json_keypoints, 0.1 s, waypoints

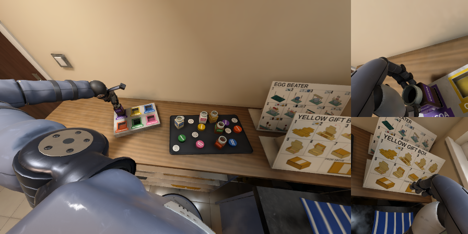R 378 -380 370, 0 0 -100, 100 0 0, 96, tips 15 -12 123, 21 106 124, 4 106 125, -13 107 122, -28 104 102. L 346 637 123, 0 0 -100, -56 -83 0, 31, tips 14 -23 124, 24 -68 125, 6 -70 125, -10 -43 56, -22 -42 50. Base. Head 34 50. Camera 114 42 634, 53 35 -77, 55 -83 0
{"right": {"points": [377.8, -380.2, 490.1, 319.8, -380.3, 370.1, 435.8, -380.3, 370.1], "thumb": [14.9, -12.0, 123.1], "index": [21.1, 105.6, 124.2], "middle": [3.9, 106.3, 125.3], "ring": [-12.5, 106.7, 121.6], "little": [-28.2, 104.4, 102.2]}, "left": {"points": [346.1, 637.4, 243.4, 331.7, 616.3, 123.5, 360.0, 658.2, 123.4], "thumb": [13.6, -23.2, 124.2], "index": [24.2, -67.9, 125.2], "middle": [6.1, -69.6, 125.3], "ring": [-10.3, -42.9, 55.5], "little": [-22.1, -42.1, 50.3]}, "base": [0.0, 0.0, 0.000], "head": [0.585, 0.879]}

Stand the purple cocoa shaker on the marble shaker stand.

{"right": {"points": [377.8, -380.8, 489.5, 319.9, -380.8, 369.5, 435.9, -380.8, 369.6]}, "left": {"points": [356.0, 625.0, 240.4, 340.2, 620.6, 120.1, 360.2, 650.7, 121.9], "thumb": [14.8, -40.0, 120.3], "index": [22.8, -59.5, 123.0], "middle": [5.7, -62.1, 122.6], "ring": [-10.6, -42.3, 56.1], "little": [-21.3, -40.8, 51.7]}, "head": [0.571, 0.879]}
